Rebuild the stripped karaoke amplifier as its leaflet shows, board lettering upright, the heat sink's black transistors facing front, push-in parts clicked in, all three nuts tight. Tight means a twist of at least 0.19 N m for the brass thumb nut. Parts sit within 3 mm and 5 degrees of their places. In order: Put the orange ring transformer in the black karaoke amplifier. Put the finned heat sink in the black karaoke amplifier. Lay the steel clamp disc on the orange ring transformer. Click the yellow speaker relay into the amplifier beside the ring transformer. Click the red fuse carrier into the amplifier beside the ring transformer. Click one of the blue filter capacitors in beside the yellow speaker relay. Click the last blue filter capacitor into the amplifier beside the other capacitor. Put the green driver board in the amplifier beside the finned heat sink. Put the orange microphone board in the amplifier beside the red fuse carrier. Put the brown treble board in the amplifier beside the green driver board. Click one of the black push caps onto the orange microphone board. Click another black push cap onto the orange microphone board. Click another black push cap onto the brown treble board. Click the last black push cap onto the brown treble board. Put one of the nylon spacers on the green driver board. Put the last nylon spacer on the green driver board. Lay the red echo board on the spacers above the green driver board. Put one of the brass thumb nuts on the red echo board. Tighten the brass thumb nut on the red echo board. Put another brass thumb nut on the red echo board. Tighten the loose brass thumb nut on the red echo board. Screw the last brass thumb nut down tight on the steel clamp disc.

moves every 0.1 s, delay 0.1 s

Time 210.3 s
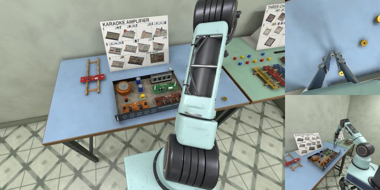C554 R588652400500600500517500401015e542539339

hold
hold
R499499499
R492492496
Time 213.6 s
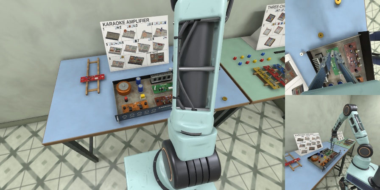C554 R546638380500600500518500402014e518513317

R500506500
R500505500
R500505500
R500506500
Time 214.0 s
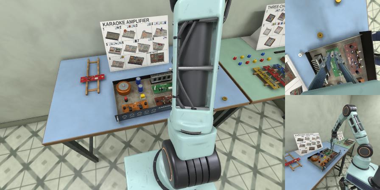C554 R546641379500600500517500402014e518514319

R501506500
R501506500
R501505500
R500505500
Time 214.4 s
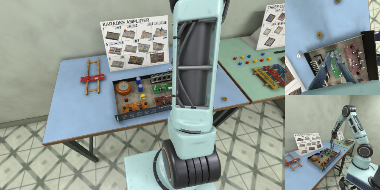C554 R546643380500600500517500402014e519515320

R500505500
R500504500
hold
hold
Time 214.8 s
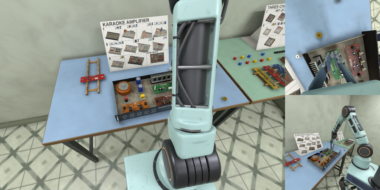C554 R546645380500600500517500402014e519516321

R500500500
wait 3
R500500500500500500510
R500500500500500500509
hold
hold
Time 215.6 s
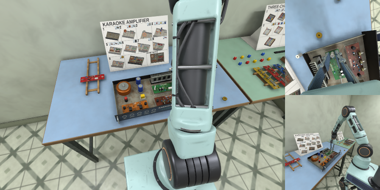C554 R546645379500600500517500402024e518516321

R500497501
R500487501500498500500
R499476503500494500500
R496469508500489500500
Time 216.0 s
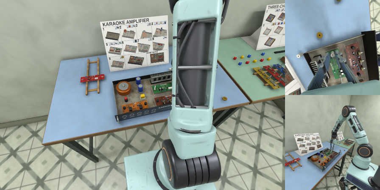C554 R546643380500600500519500402023e518515319

R494471518500485500508
R494484531499483500500
R496498540499482500500
R499505544500482500500
